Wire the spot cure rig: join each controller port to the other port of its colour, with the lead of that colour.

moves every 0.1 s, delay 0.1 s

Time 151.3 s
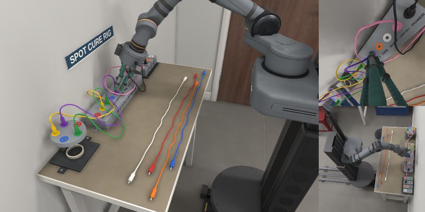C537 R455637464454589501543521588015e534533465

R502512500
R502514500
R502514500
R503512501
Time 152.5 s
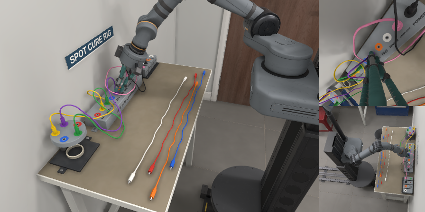C537 R455638464454589501543521588016e533534465

hold
hold
R500498501500500500510
R500498501500500500507
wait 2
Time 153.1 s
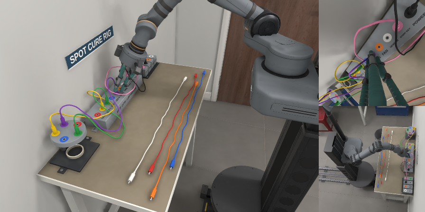C537 R455638464454589501542521588023e533534465

R504495500501499499500
R510484500503497497500
R517472500506493492500
R523465502509488486500
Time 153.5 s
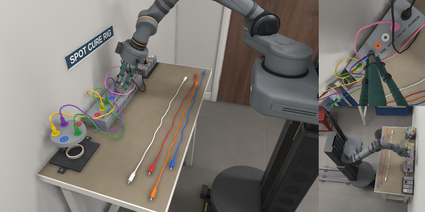C537 R458633465457590502540517590023e535531465

R531462504512484482500
R540461507513483481500
R549466512513483481500
R556477518513483481500
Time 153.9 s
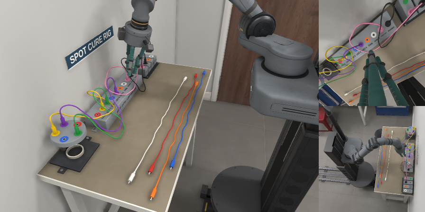C537 R472616467479597511519493598023e540520463

R557490524513483481500
R557501527513483480500e512495500
R555512529513483480500
R552521532514483480500
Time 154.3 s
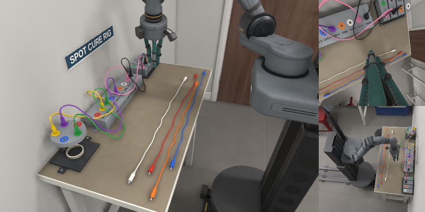C537 R497613478500596526489474596023e548513462

R547528532514483480500
R541535531513483481500
R533538528513483481500
R526538525513483481500
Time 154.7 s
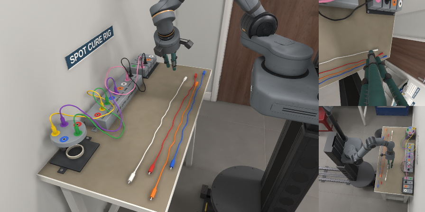C537 R516626491517587547457464582023e545517461

R517534519512485483500
R510529513510488487500
R505521507506492492500
R502510503
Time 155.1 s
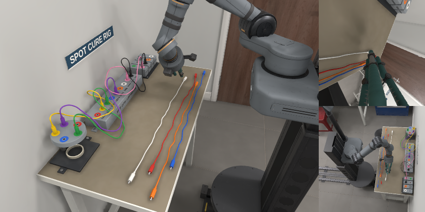C537 R523640499524573564433465565023e532531456

R501503501500499499500
hold
hold
hold
hold
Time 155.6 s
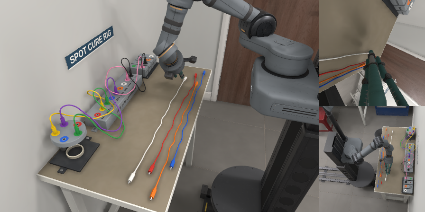C537 R523641499524572565431465564023e529535455

hold
R506505506507501498500
R512510513514502495500
R513514516517502493500
R514516517517502494500
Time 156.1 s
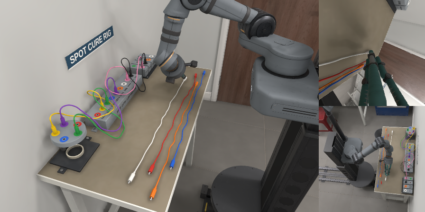C537 R527644503529561574431461560023e526541453

R513517516513502496500
R509517513508501497497
R504514507504500498500e499523502
R501510501501500500490e501512500
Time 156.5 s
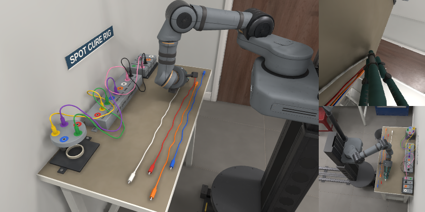C537 R531652509535545582429455555021e518559450

Re500504500
R499505500
hold
hold
hold
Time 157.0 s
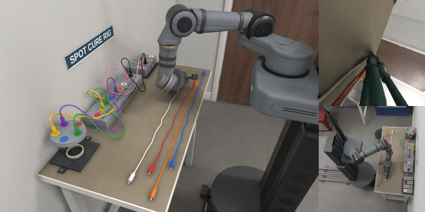C537 R532652509535544583429454554016e518562450

R499494502491504509490
R498482505485509517500
R498469510483512520500
R494463513483512520500
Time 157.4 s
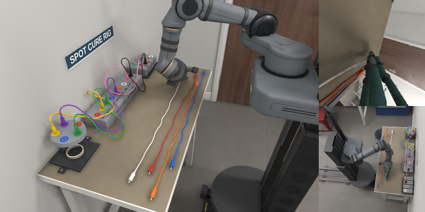C537 R531647511533561572442452566016e524550457

R487460519483512519500
R481460527484513519500
R476464534484512519500
R473469537485512519500
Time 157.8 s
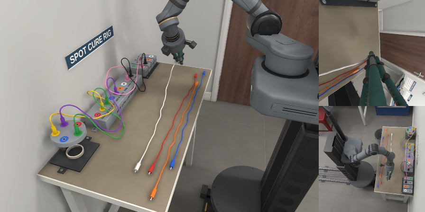C537 R525630520522585548471459586015e543524476

R470474539485511520500
R468478540485511520500
R466483542485511520500
R464490541485511520500
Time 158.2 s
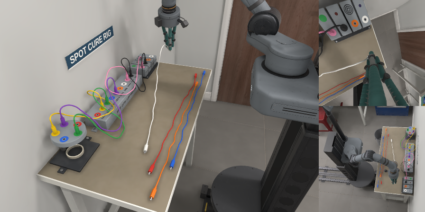C537 R512619537502597524497476597015e555518492

R463499540485511521500
R464508536485511521500
R470521528484511521500
R477530518485511520500e512539534
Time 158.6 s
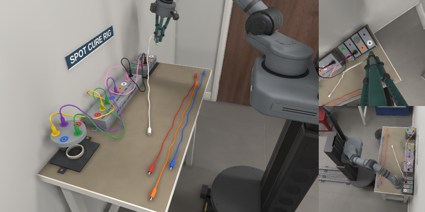C537 R496619554475597503518502598015e555530510

R487531510489509516500
R495526503493506511500
R499516498496503505500
R500509496
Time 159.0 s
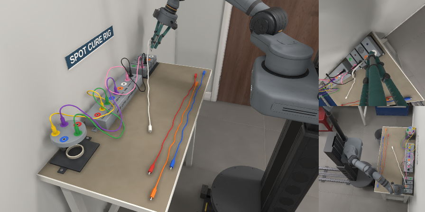C537 R492631559455589493527521594015e559543521

hold
hold
hold
R500501499
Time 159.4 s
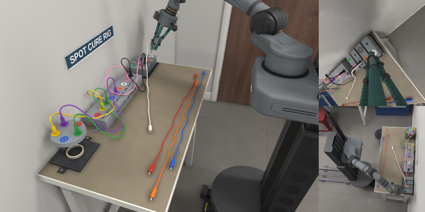C537 R491632558455589492527521594015e560544521

hold
hold
hold
hold
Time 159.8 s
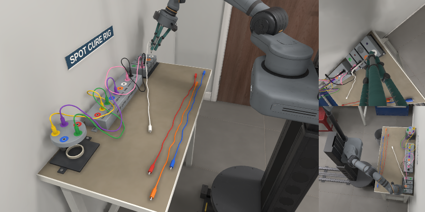C537 R491632558455589492527521594015e559544521

R499505500
R499510500499499500500
R499510500
R500508500
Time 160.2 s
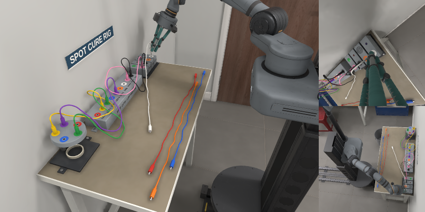C537 R491635558455589491526522594015e559546522

R500507500
R500507500
R500508500
R501510500
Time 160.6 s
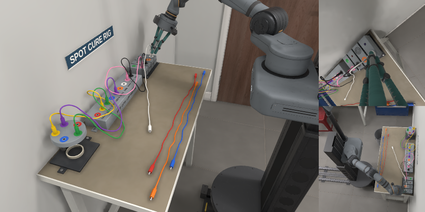C537 R491637558455589491526522594015e558548523

R501512500
R502514501
R502513501
R503513501
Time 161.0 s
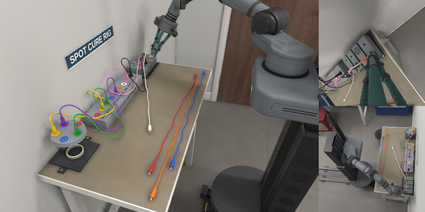C537 R491639558454588491525523594015e559549523

R502513500500500498500
R502512500
R501508500
R501503500500500497507
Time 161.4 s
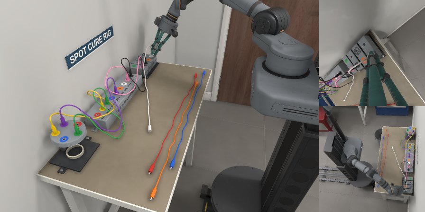C537 R491639558453588491525523594015e559549523

R500500500
R500498500
hold
hold
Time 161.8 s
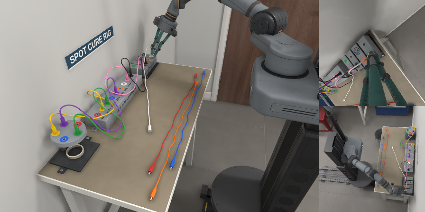C537 R491639558455589491526522594016e558548523

hold
hold
R500498500500500500510
R500498500500500500507
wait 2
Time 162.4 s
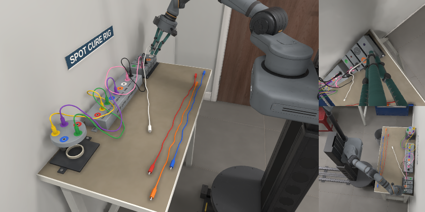C537 R491638558455589491526522594022e558548523

R503495500
R508485500
R513475498498499500500
R517469495496497498500
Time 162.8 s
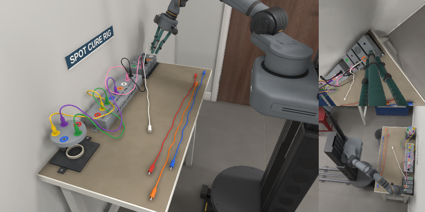C537 R493635558455589491526522594023e560545522

R518467487494495496500
R517465474493493496500
R515468461493493496500
R512475449493494496500
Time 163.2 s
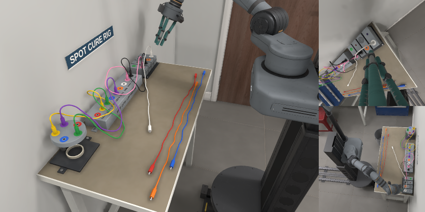C537 R500621552459590482521528594023e564537520

R507484441492494496500
R501490435492493495500
R498496434492493495500
R495501433492493496500
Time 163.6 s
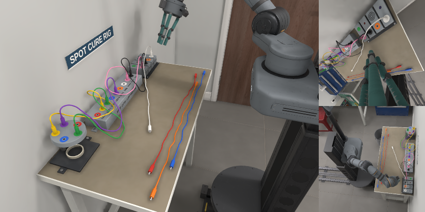C537 R503613528466589470514536592023e566525510

R493504433492494496500e489496479
R492507434492494495500
R491509435492493496500
R489511436493493496500
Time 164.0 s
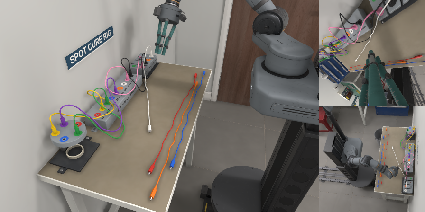C537 R500614499475587458509545589023e561522500

R488514437493494496500
R488515438493494496500
R488517440493494496500
R488519441493494497500
